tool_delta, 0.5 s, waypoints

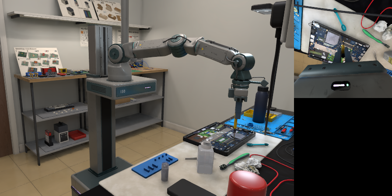R 391 279 912, 2 100 -1, -29 0 -96, 10. Base. Camera 409, 1 23 97, 100 -2 0

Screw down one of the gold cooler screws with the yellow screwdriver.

R499499496500500501490 B500500500
